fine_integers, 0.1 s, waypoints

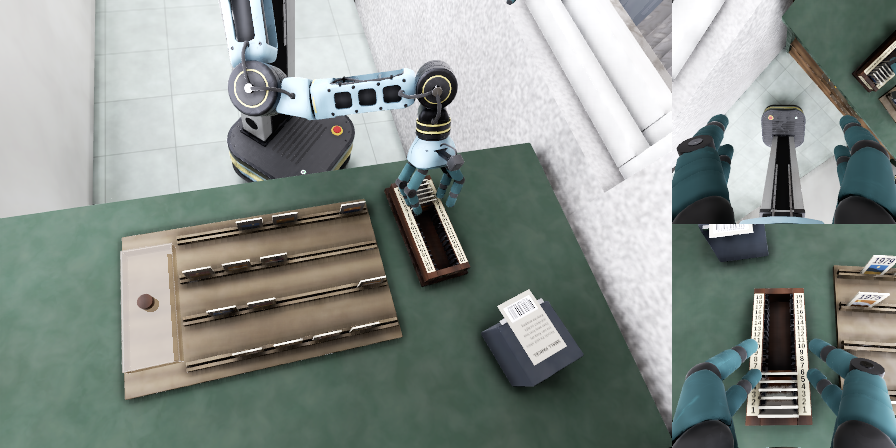R 580 -350 97, 44 -37 -82, -65 -76 0, 52, tips 19 -35 131, 19 34 131, -19 34 131, -19 -34 131. L 494 -4 335, 0 0 -100, 0 -100 0, 112, tips 19 66 131, 19 -66 131, -19 -66 131, -19 66 131. Base. Camera 556 -771 759, -14 38 -92, 84 54 10
58012,-35002,9722,26388,-9714,8329,5230,1858,-3473,13150,1857,3376,13103,-1857,3360,13075,-1857,-3369,13093,49435,-369,33548,-31400,1,51,11170,1857,6610,13104,1857,-6607,13105,-1857,-6607,13104,-1857,6614,13102,0,0,0

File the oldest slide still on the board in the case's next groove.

53199,-38551,10644,26478,-9747,8418,5404,1858,-3503,13176,1857,3530,13106,-1857,3486,13076,-1857,-3481,13097,49371,-453,33575,-31406,0,23,11170,1857,6610,13104,1857,-6607,13105,-1857,-6607,13104,-1857,6614,13101,9,15,3
